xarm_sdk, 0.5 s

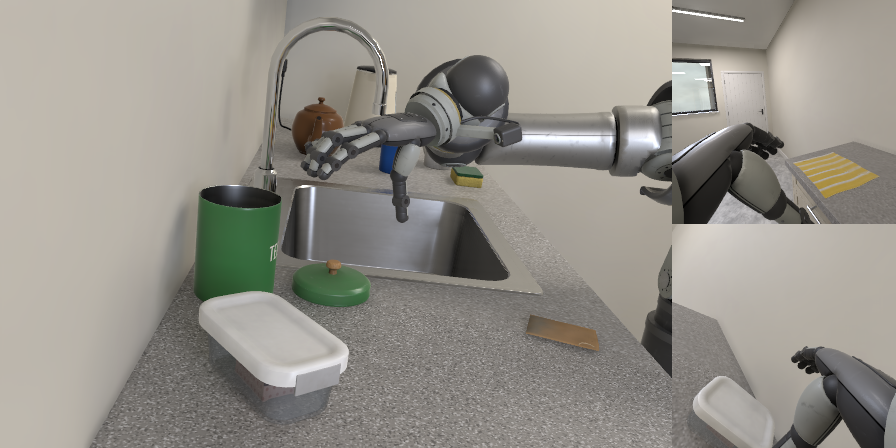R 524 -684 1103, 28 -33 -90, 55 -72 43, 81, tips 13 -25 94, 17 104 95, 3 105 96, -11 105 93, -24 101 75. L 477 -63 1219, 25 -70 -67, -92 4 -39, 81, tips 13 10 103, 18 -89 104, 3 -90 105, -11 -90 102, -24 -88 86. Camera 1208 -729 1290, -95 3 -30, 0 99 12
right.set_servo_cartesian([524.4, -683.7, 1102.7, 154.5, -1.1, 37.7])
right.set_gripper_position(850)
right.move_thumb(12.7, -25.5, 94.3)
right.move_index(17.3, 104.2, 94.9)
right.move_middle(2.8, 104.7, 95.8)
right.move_ring(-10.8, 104.8, 93.1)
right.move_little(-24.5, 101.0, 74.9)
left.set_servo_cartesian([476.9, -63.3, 1218.8, -149.4, -39.2, -113.3])
left.set_gripper_position(850)
left.move_thumb(12.7, 10.4, 103.3)
left.move_index(17.7, -89.1, 104.2)
left.move_middle(3.4, -89.6, 105.2)
left.move_ring(-10.5, -90.1, 102.1)
left.move_little(-23.6, -87.9, 85.7)

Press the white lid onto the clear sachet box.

finish()
